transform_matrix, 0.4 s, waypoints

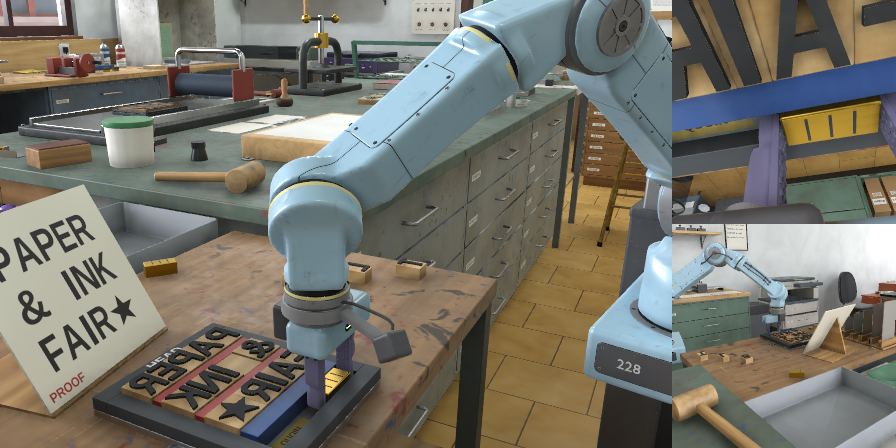R 606 -242 27, -1 1 -100, -98 -18 1, 50. Base. Camera 1044 132 388, -74 -60 -30, -63 78 0
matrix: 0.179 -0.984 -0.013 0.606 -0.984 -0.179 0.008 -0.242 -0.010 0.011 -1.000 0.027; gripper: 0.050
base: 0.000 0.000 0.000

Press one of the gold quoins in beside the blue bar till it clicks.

matrix: 0.180 -0.984 -0.006 0.606 -0.984 -0.180 0.016 -0.242 -0.017 0.003 -1.000 0.012; gripper: 0.041
